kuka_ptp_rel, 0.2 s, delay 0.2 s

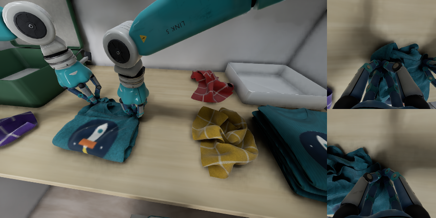R joints 85 -5 -99 55 -93 56 37, 436 125 823, 13 12 -98, -72 -67 -18, 2, tips 0 -5 125, 10 0 126, 0 10 126, -6 0 125. L joints 47 58 -59 103 -112 73 6, 454 272 852, 12 -12 -99, 68 -72 17, 0, tips 0 9 124, 9 0 126, 0 -5 127, -7 0 126. Torso joints 493. Base. Head 5 42. Camera 160 7 1093, 74 7 -67, 9 -100 0

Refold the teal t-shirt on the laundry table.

R: PTP_REL {A1 0.27, A2 0.25, A3 0.09, A4 0.54, A5 0.01, A6 0.12, A7 0.30}
R: GRIP(0.0)
L: PTP_REL {A1 0.59, A2 0.14, A3 0.30, A4 -0.09, A5 0.65, A6 0.53, A7 -0.19}
L: GRIP(0.0)
